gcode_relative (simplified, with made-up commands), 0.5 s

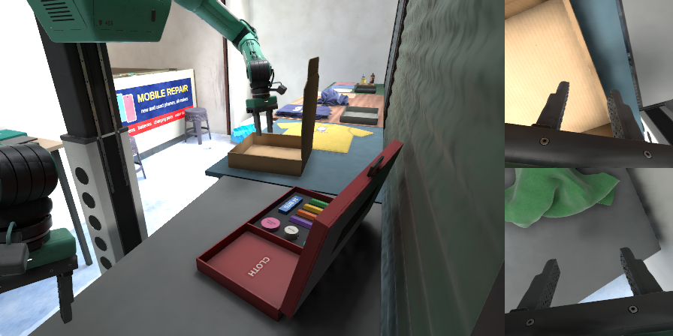R 397 -520 106, 4 -21 -98, -33 -92 19, 70. L 395 293 160, 13 -5 -99, -42 -91 -1, 45. Base. Camera 778 -627 448, -39 83 -40, 91 42 -1

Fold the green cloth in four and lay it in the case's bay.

T1 G91 G1 X26.6 Y-61.5 Z-64.0 A3.4 B4.5 C18.7 S38.0
T2 G91 G1 X0.3 Y-0.7 Z0.1
